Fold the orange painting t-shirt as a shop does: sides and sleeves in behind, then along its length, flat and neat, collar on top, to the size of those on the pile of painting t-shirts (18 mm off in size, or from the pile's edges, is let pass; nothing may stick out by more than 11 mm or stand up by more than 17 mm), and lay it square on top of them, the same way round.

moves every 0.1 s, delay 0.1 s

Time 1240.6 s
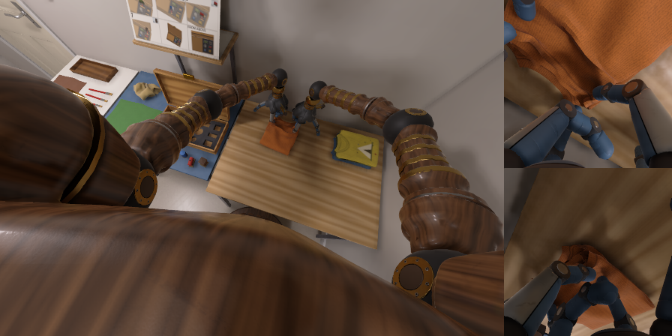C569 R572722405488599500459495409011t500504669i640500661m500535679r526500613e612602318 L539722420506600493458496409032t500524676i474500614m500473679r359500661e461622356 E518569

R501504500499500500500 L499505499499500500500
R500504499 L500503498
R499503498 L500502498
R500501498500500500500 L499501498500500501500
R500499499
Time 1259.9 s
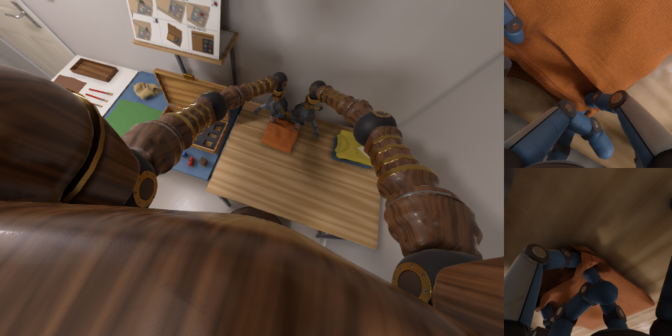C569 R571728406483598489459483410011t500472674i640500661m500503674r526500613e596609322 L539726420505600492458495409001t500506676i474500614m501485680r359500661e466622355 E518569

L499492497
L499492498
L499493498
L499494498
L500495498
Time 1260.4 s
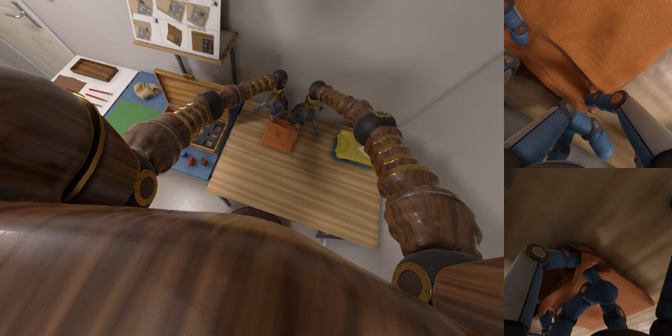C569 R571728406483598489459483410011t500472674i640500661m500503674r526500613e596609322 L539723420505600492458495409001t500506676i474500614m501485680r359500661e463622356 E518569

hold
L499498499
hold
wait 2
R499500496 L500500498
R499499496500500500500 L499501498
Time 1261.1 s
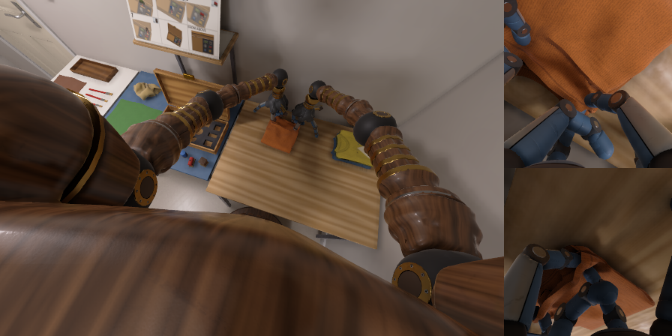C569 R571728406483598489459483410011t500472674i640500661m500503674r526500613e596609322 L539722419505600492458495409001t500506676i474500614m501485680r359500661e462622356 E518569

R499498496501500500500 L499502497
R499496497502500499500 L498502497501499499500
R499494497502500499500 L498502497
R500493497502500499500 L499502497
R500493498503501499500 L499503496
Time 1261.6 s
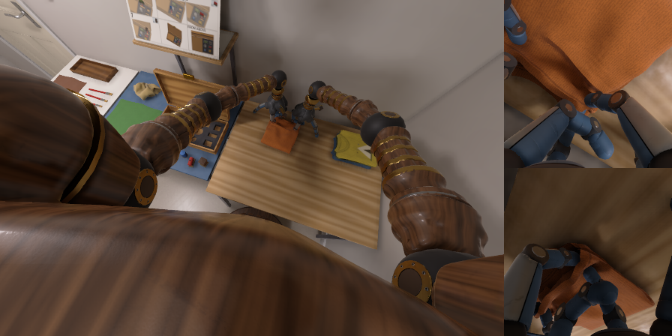C569 R571726405485598491459485410014t500470676i640500661m500503674r526500613e601608320 L538723419506600492459495409001t500506676i474500614m501485680r359500661e460624355 E518569

R500494498503500499500 L499504497
R499495496503500499500 L499504498
R499495495 L499503498501500499500
R498495495502500499500 L499502497
R498495496502500499500 L499502498
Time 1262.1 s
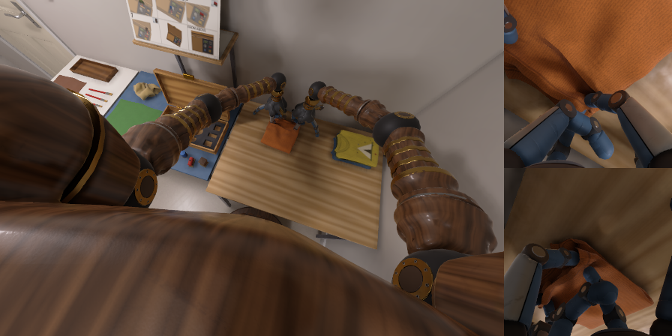C569 R571724405487599496458490410014t500469676i640500661m500503674r526500613e608606318 L538725418506600493459496409001t500506676i474500614m501485680r359500661e460625354 E518569

hold
hold
hold
R500497499501500500500 L500498499
R501496499
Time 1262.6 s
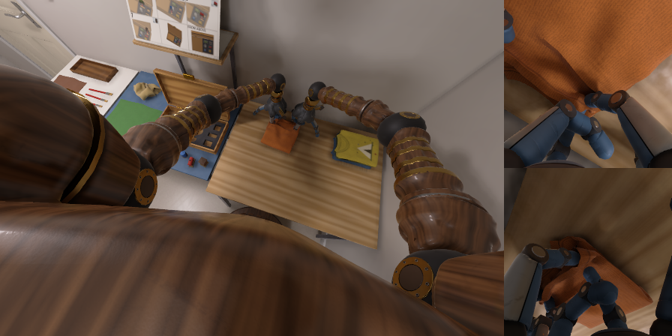C569 R571723404487599497458492409014t500469676i640500661m500503674r526500613e611605318 L538726418507600493459497409001t500506676i474500614m501485680r359500661e460625354 E518569

R501496498501500499500 L499499498
R499497497502499499500 L499501498
hold
hold
hold
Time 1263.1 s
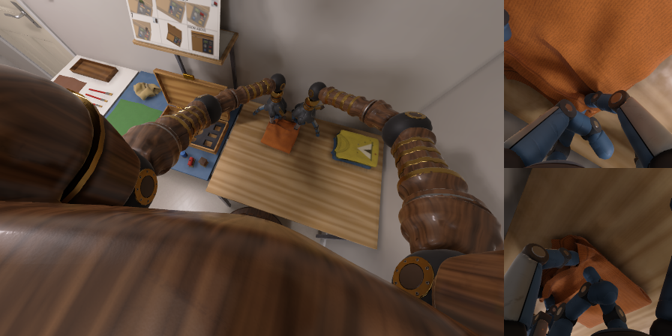C569 R571722404489599500459495409014t500469676i640500661m500503674r526500613e613604317 L538726418507600493459497409001t500506676i474500614m501485680r359500661e460625354 E518569

hold
hold
L500500498
L500501498
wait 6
Rt500490500
hold
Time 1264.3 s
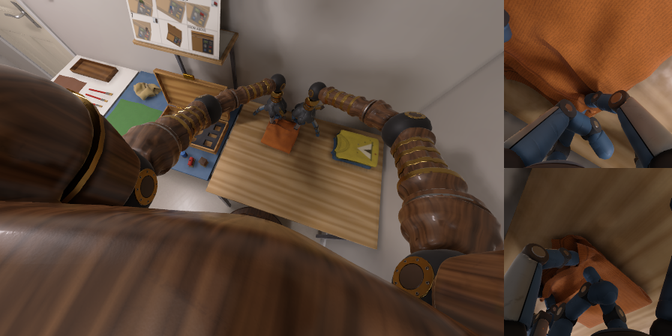C569 R571722404488599500459495409014t500469676i640500661m500503674r526500613e613604317 L538726418507600493459497409001t500506676i474500614m501485680r359500661e460625354 E518569

Rt500490500
Rt500488500
Rt500490501
hold
Rt500497501
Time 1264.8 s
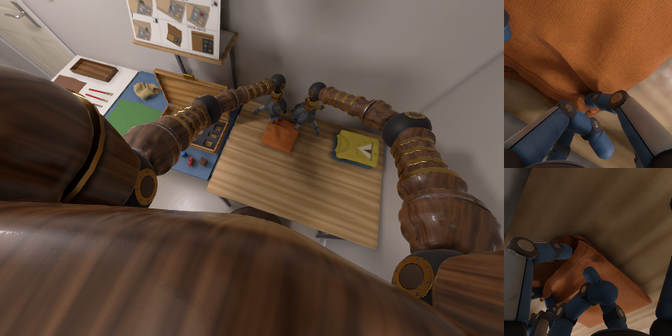C569 R571722404488599500459495409032t500452677i640500661m500503674r526500613e613604317 L538726418507600493459497409001t500506676i474500614m501485680r359500661e460625354 E518569

Rt500497501
Rt500496501
Rt500497501
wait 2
Lm499495500
hold
Lm500495500
Lm500495500
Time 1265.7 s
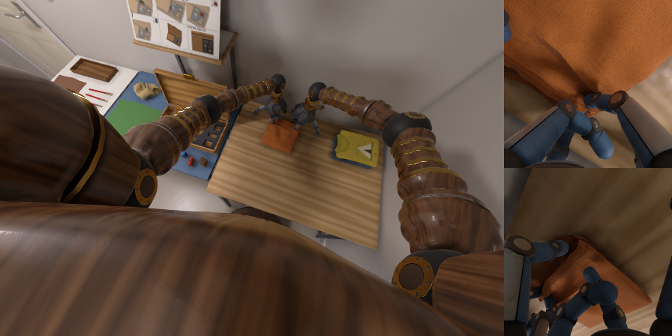C569 R571722404488599500459495409038t500445679i640500661m500503674r526500613e613604317 L538727418507600493459497409002t500504675i474500614m500482680r359500661e460625354 E518569

Lm500495500
Lm500495500
Lm500495500
Lm500495500
L499499499m500495500
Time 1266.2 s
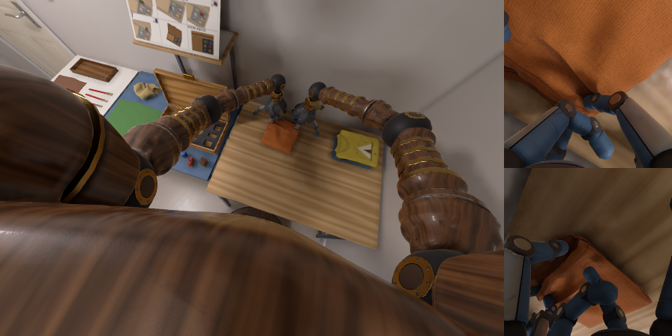C569 R571722404488599500459495409038t500445679i640500661m500503674r526500613e613604317 L538727418507600493459497409006t500502674i474500614m500476679r359500661e460625353 E518569

Lm500495500
Lm500495500
Lm500495499
Lm500495499
Lm500495499
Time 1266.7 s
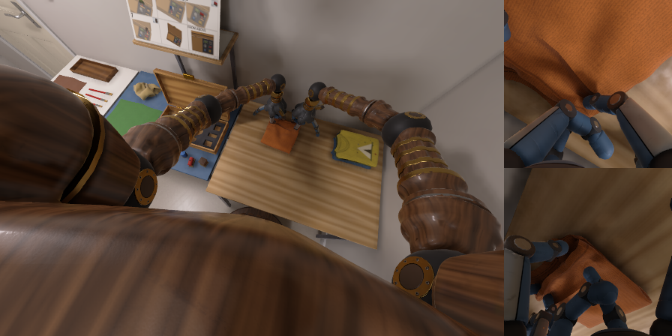C569 R571722404488599500459495409038t500445679i640500661m500503674r526500613e613604317 L538727418507600493459497409013t500502674i474500614m500470678r359500661e460625353 E518569

Lm500493500
Lm500492501
Lm500491501
Lm500493501
hold
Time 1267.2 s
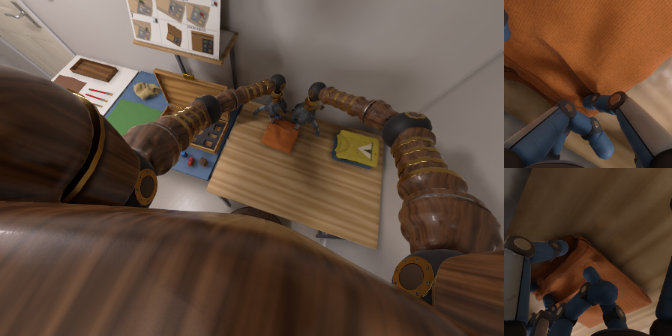C569 R571722404488599500459495409038t500445679i640500661m500503674r526500613e613604317 L538727418507600493459497409023t500502674i474500614m500460678r359500661e460625353 E518569

hold
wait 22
Lt500505503m500495500
hold
hold
hold
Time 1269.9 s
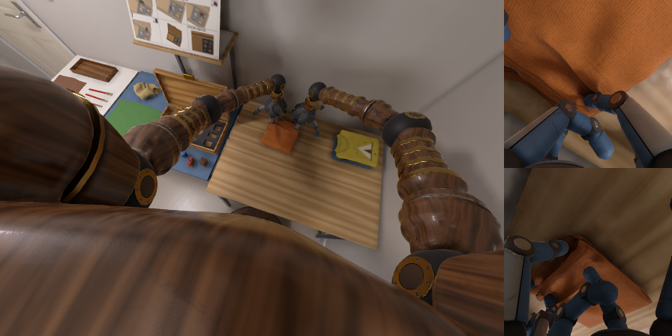C569 R571722404488599500459495409038t500445679i640500661m500503674r526500613e613604317 L538727418507600493459497409033t500505675i474500614m500452679r359500661e460625354 E518569

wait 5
R500500498
R500502498499501500500
R500503498
R499503499499500500500
R499504499
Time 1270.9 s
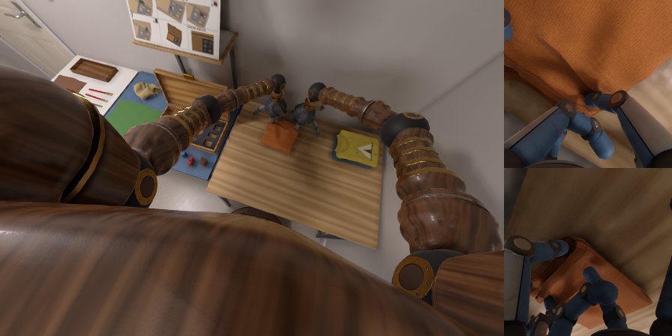C569 R571723404488599499458494409038t500445679i640500661m500503674r526500613e612605317 L538727418507600493459497409035t500506676i474500614m500451679r359500661e460625354 E518569

R499504499499500501500
R500504498
R500504498
R500503498499500500500
R500502498
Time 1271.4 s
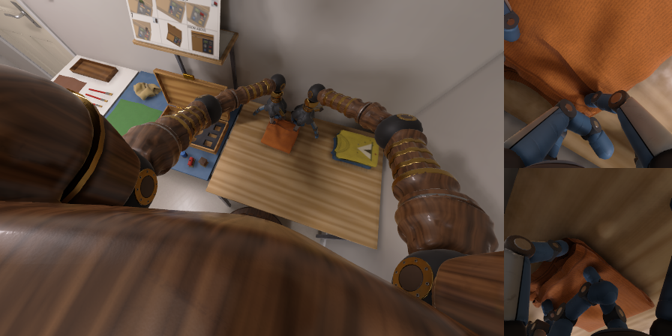C569 R571726404487599497458492409038t500445679i640500661m500503674r526500613e610607317 L538727418507600493459497409035t500506676i474500614m500451679r359500661e460625353 E518569

hold
hold
hold
R500499499
R499500499 L500500498
R499502499 L500501498
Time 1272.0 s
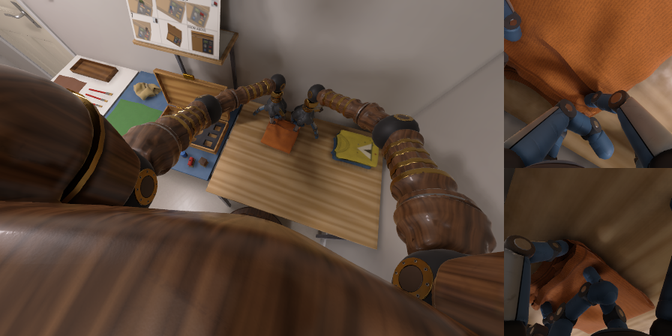C569 R571727404487599496458491410038t500445679i640500661m500503674r526500613e608608317 L538727418507600493459497409035t500506676i474500614m500451679r359500661e460625354 E518569

R499502498
R499503498 L499500499
L499501499
hold
L500501498t500501501
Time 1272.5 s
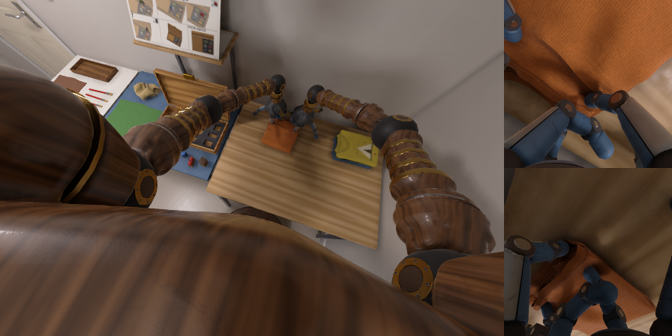C569 R571727404488599497458492410037t500447678i640500661m500503674r526500613e608608318 L538727418507600493459497409035t500505675i474500614m500451679r359500661e461626354 E518569

hold
L499501499
L499502499
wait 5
Rt500508502m500505503
hold
R499503497t500509502
Rt500512500
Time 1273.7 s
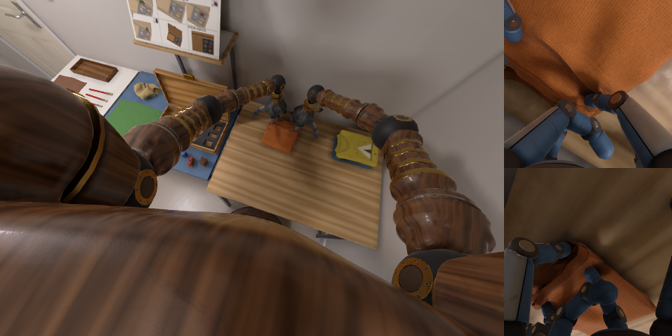C569 R571727404488599498458493410034t500452679i640500661m500505675r526500613e608608318 L538727418507600493459497409034t500505675i474500614m501451679r359500661e461626354 E518569

Rt500511499
hold
hold
hold
hold
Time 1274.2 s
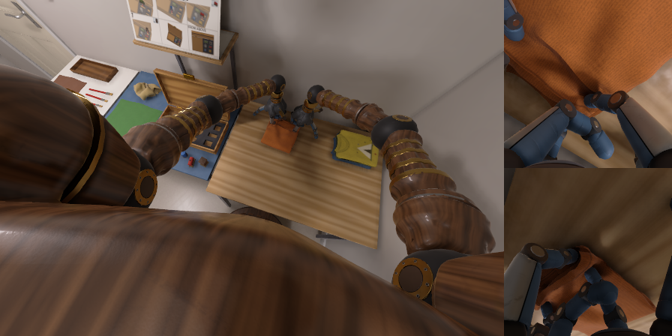C569 R571727404487599497458492409021t500465679i640500661m500506676r526500613e608608318 L538727418507600493459497409034t500505675i474500614m501451678r359500661e461626354 E518569

hold
Rt500502499
Rt500503499
hold
Rt500502499 Lm499505501
hold
Lm500505501
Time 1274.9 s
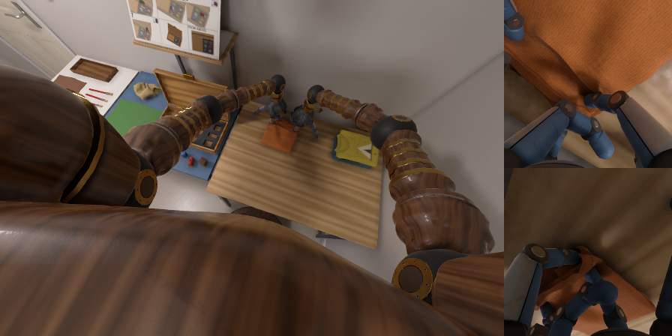C569 R571727404487599497458492410018t500468677i640500661m500505675r526500613e608608318 L538727418507600493459497409032t500505675i474500614m500453679r359500661e461626354 E518569

Lm500505501
Lm500505501
Lm500505501
Lm499505501
Lm499506501
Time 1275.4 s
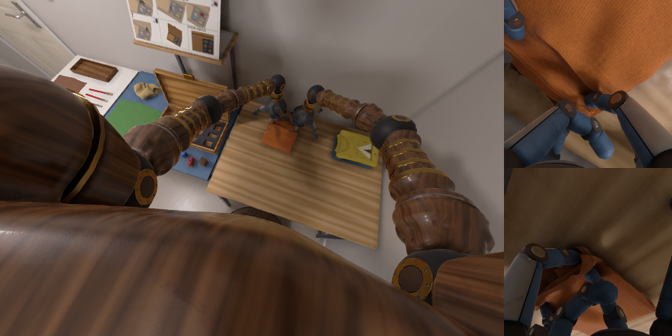C569 R571728404487599496458491410018t500468677i640500661m500505675r526500613e607608318 L538727418507600494459497409026t500505676i474500614m501459680r359500661e461626354 E518569

Lm499507500
Lm499508499
Lm499509498
hold
hold
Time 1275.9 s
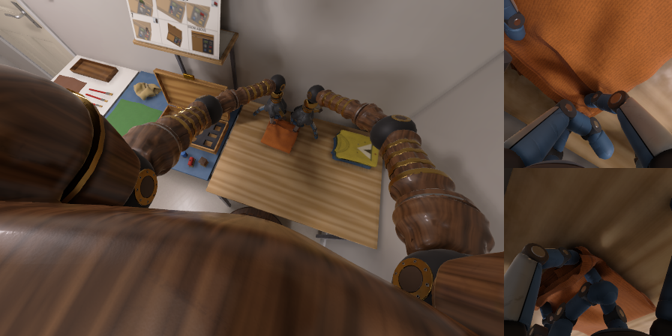C569 R571728404487599496458491410018t500468677i640500661m500505675r526500613e607608318 L538727418507600494459497409017t500505676i474500614m500469680r359500661e461626354 E518569

hold
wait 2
R499501498498500501500 L499501498498500501500
R499502499497500502500 L500502499497500502500
L500502499497500502500
Lm500502500
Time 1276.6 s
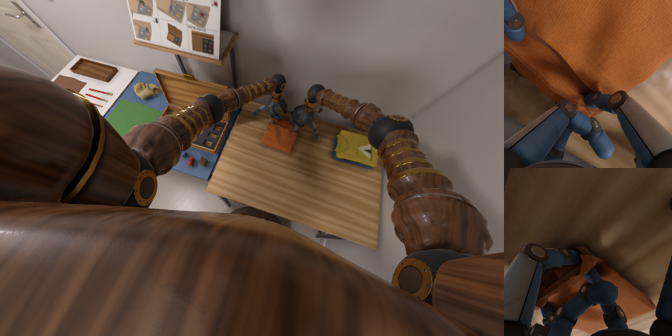C569 R571728404486599494458489410017t500468677i640500661m500505675r526500613e606609319 L538727418506599491459494409015t500505676i474500614m500471679r359500661e464624354 E518569

R499503497
hold
R499502497
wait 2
R499502498t500505500
Rt500505504
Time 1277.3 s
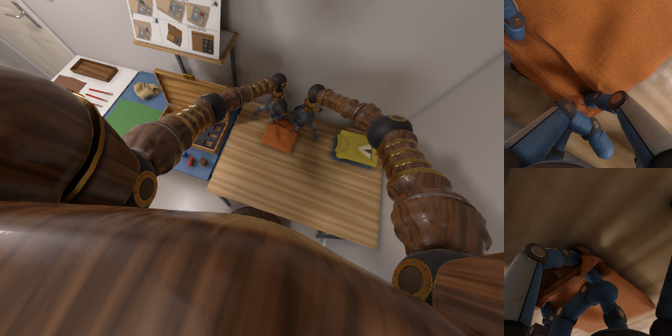C569 R571728404486599494458489410017t500469677i640500661m500505675r526500613e606609318 L539727418505599490459493409014t500505676i474500614m500472679r359500661e465624354 E518569

hold
Rt500505503
Rt500505502
Rt500508501
Rt500510499
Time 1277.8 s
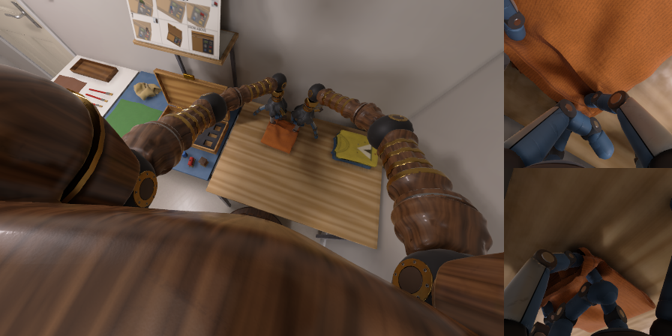C569 R571727405486599495458489410011t500477680i640500661m500508677r526500613e606609319 L538727418505599490459493409014t500505676i474500614m500471679r359500661e465624355 E518569

Rt500513496
Rt500515494
Rt500515493
hold
hold
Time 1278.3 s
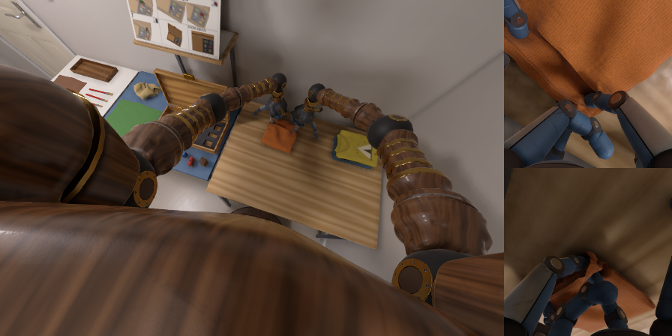C569 R571727404486599494458489410006t500486680i640500661m499512678r526500613e606609319 L539727418505599490459493409014t500505676i474500614m500472679r359500661e465624354 E518569

Lm500505500
hold
Lm500505500
Lm500505500
Lm500505500
L498502497m500505500
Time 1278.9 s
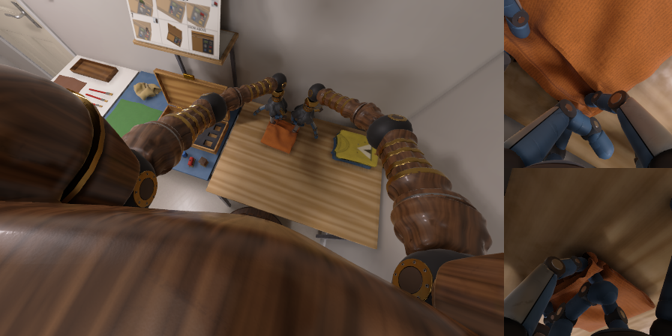C569 R571727404485599494458488410006t500487680i640500661m499512679r526500613e605609319 L539727418505599490459493409012t500506676i474500614m500475680r359500661e465624355 E518569

Lm500505500
Lm499506500
Lm499507499
Lm499508498
Lm499509497
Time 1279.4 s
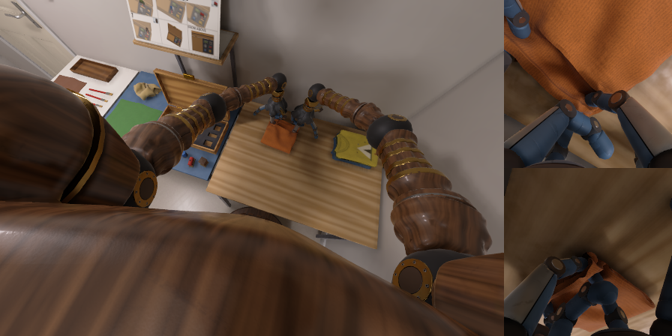C569 R571727404485599494458488410006t500487680i640500661m499512679r526500613e605609319 L539727418505599490459493409009t500507677i474500614m501479681r359500661e465624355 E518569

Lm499509497
Lm499510496
Rm501491495
Lm499510495
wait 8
Lt500495497
Lt500494496
hold
hold
L498502498
hold
hold
hold
hold
hold
R499502497 L498500498
R499500496500499500500 L498498498
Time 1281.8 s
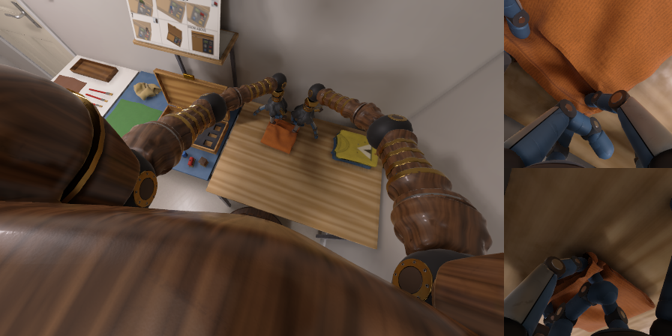C569 R571727404485599494458488410006t500487680i640500661m498512678r526500613e605609319 L539727418505599490459493409005t500506676i474500614m500481681r359500661e465624354 E518569

R498497496 L498496498
R498494497501499499500 L498493497
R499492497 L499491497
R500490497 L499490498
R500490497501500500500 L499490498
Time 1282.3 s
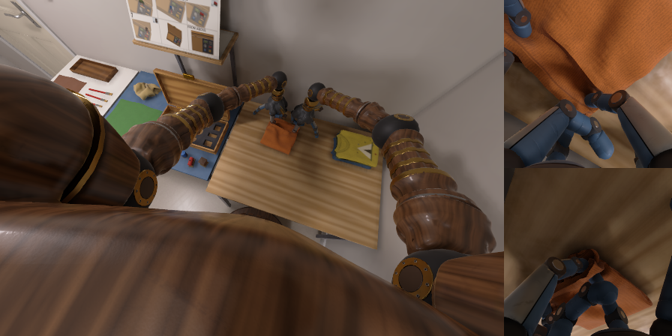C569 R570725403486599495460490409005t500489679i640500661m498513679r526500613e608607317 L538724417505599490459493409004t500506676i474500614m500482681r359500661e462624354 E518569

R500491497502499500500 L499490498500499500500m500510496
R500492497 L499491498
R500492497501499499500 L498492498
R499492497 L498494498m500511495
R499494498 L499495498
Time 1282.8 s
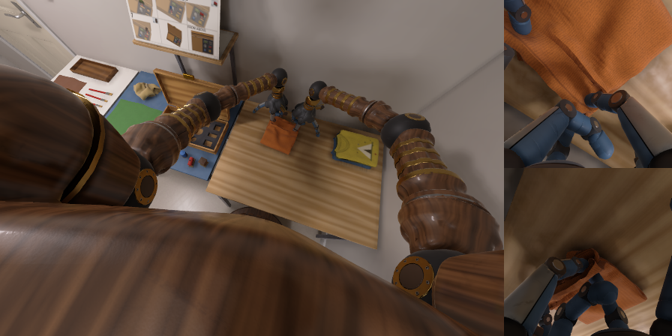C569 R570720402487599497461492408005t500489679i640500661m498513679r526500613e613605316 L538720417505599490460493409004t500506676i474500614m500482681r359500661e459624355 E518569

L499496498m500511494
R500498498 Lm500512494
hold
R500499499
hold
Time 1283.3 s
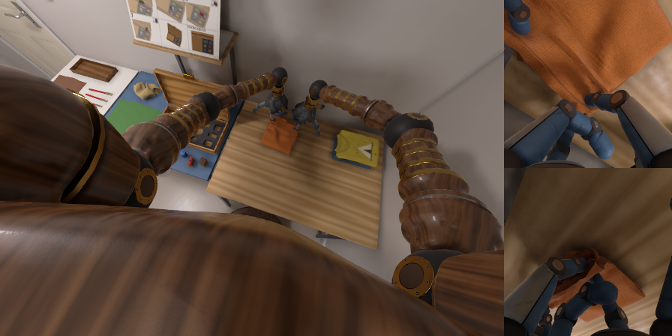C569 R570719402487599497461492408005t500489679i640500661m498513679r526500613e614604316 L538719417505599490460492409004t500506676i474500614m500483681r359500661e459624355 E518569

hold
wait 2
R499497498 L499497498
R499494498 L498495497
R499493498 L498493497
R499493497501500500500e500495503 L499493497
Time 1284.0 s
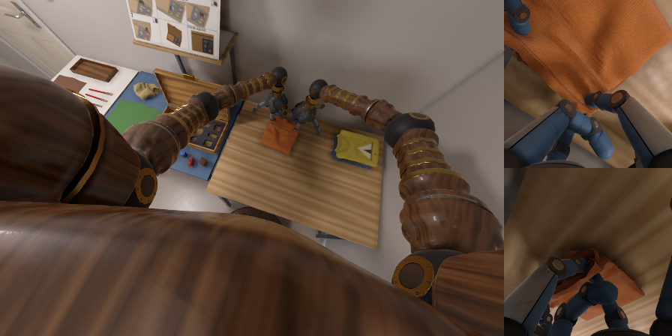C569 R570718402487599497461492408005t500489679i640500661m498513679r526500613e615604316 L537718416505599490460493409004t500506676i474500614m500483681r359500661e458624355 E518569

R498492497e500495502 L499492496501499500500
R499490497 L498491496
R498490496500499500500 L498491496
R499490496 L498490496
R499490496 L498489495
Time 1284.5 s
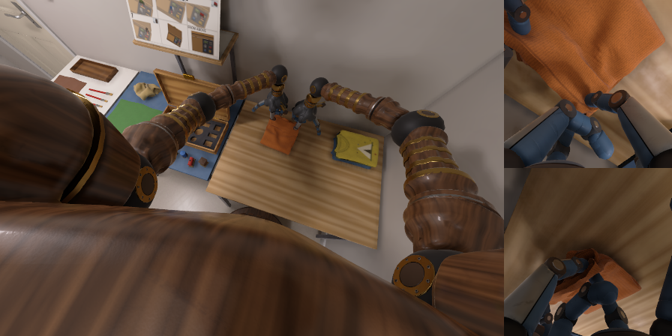C569 R569714401488599498462493408005t500489679i640500661m498513679r526500613e618601316 L537714415505599491461494408004t500506676i474500614m500483681r359500661e454624355 E518569

R498490496 L498489495
R498489495 L498489495
R498488495501499499500 L497489494501499500500e494497503
R498488495 L497488494
R497488494 L497488494
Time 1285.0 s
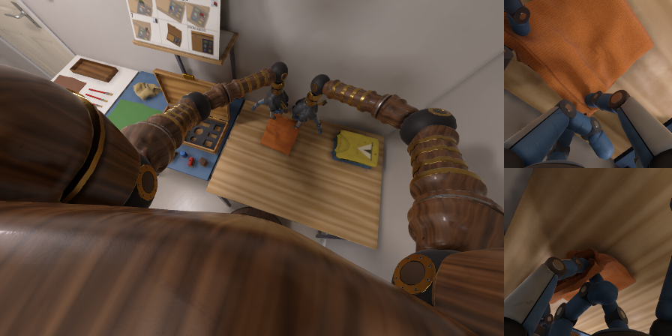C569 R568708399489599498462494408005t500489679i640500661m498513679r526500613e622598314 L536708413505600492461495408004t500506676i474500614m500483681r359500661e449624355 E518569

R497487493e503493500 L497488493500500499500
R498487493501499500500e504492501 L496488492500499499500
R498487493 L496487491
R496487492501499500500 L497487491501499500500
R496487492 L496487491
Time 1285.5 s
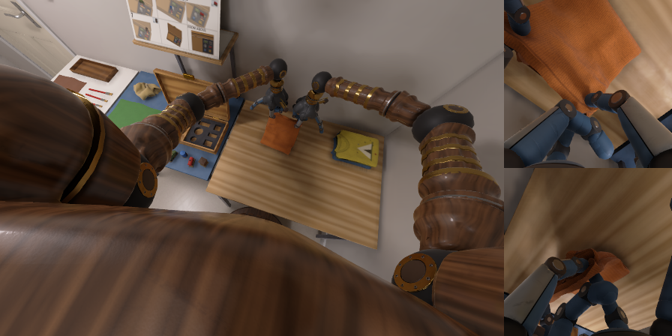C569 R567702396489599500463495407005t500489679i640500661m498513679r526500613e626593313 L534701409506600493463496407004t500506676i474500614m501483681r359500661e444625355 E518569

R497487491500499500500 L496488490
R497488491500499500500 L496488490500499500500
R496489491501499500500 L496489489
R495489490 L496489489501499499500
R496489490500499500500 L495490489
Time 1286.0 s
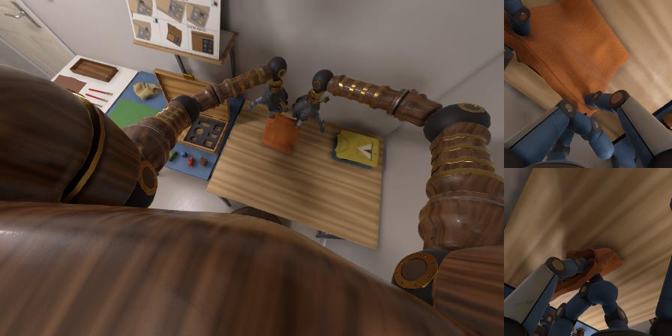C569 R565695391489599501465497406005t500489679i640500661m498513679r526500613e631590311 L532695404507600494464497407004t500506676i474500614m501483681r359500661e439626353 E518569

R497490490500499500500e503493500 L495491489500499500500
R497491490501499500500 L496491489
R496492490 L496492489500499500500e495498500
R496493490500499500500 L496492489
R497493490m502490495 L496492490
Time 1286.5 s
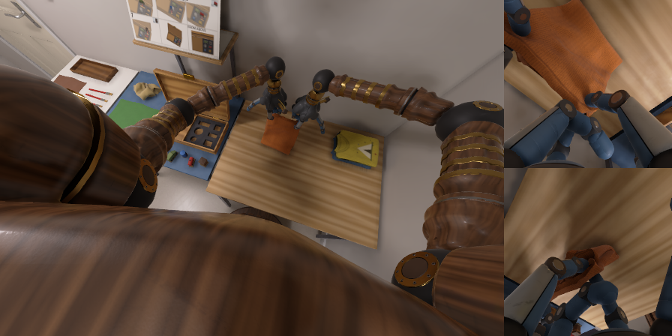C569 R563691387489599502466498406005t500489679i640500661m498513679r526500613e634586310 L530690399507600496466499406004t500506676i474500614m501483681r359500661e433628352 E518569

R497493489500499500500 L496494489500500500500
R496493490 L496494489501499500500
R496494490 L496494489
R496495490500499499500 L496494489
R497495491 L497495490
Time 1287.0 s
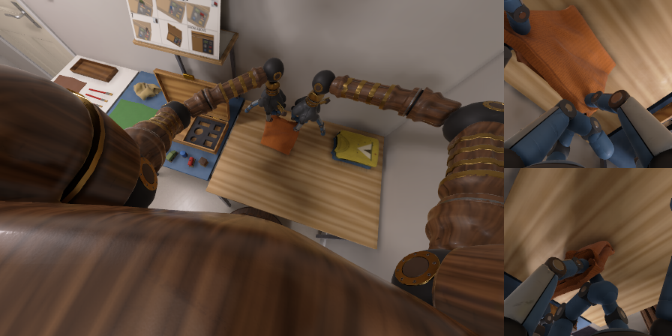C569 R562688382489599502467499406005t500490679i640500661m499514679r526500613e637584308 L528687393508600497467500406003t500506676i474500614m501483681r359500661e430629350 E518569

R497495491 L497496491
R498496492 L496496492500499500500
R498497492500499500500 L497496492
R498497493 L498497492
R498497494 L498497493
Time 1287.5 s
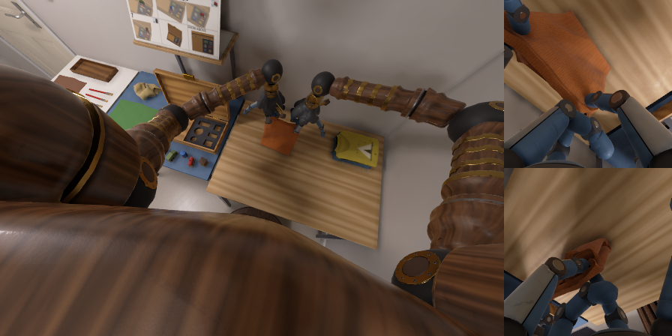C569 R560686378490599502469499405005t500490679i640500661m498514679r526500613e638583307 L526685389508600497467500405003t500506676i474500614m501483681r359500661e427631348 E518569

R498497494 L498497494
R498498496
hold
L499500499
hold
hold
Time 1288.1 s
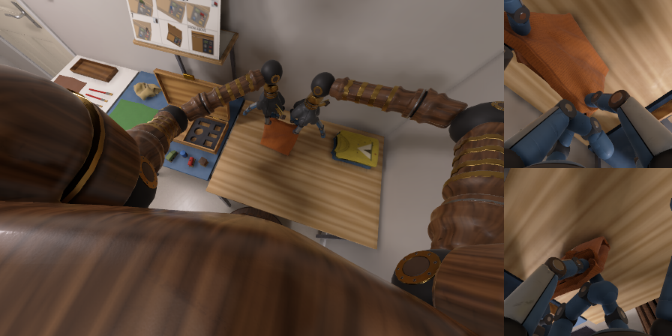C569 R560685376490599502469499405004t500490679i640500661m498514679r526500613e639583306 L526685388508600497467500405004t500506676i474500614m501483681r359500661e426632347 E518569

hold
hold
R500499499501500500500
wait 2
R499499496 L499498497
R498498494e499497502 L498498494
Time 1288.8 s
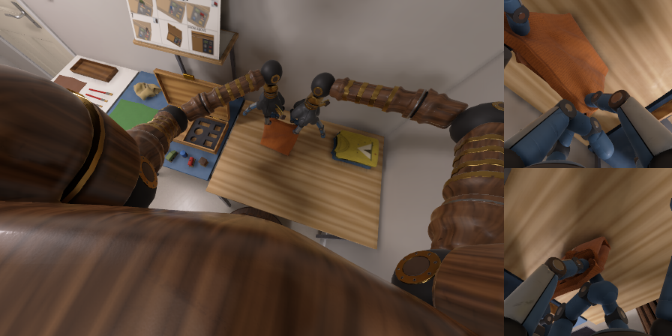C569 R560685376490599503469500405004t500490679i640500661m498514679r526500613e639583306 L526685387508600497467500405004t500506676i474500614m501483681r359500661e426632347 E518569

R497497493 L497497493
R497496493 L497497492
R498497492 L497497491e498499500
R498497491 L498497491e498499500
R497497490 L497497491e498500499
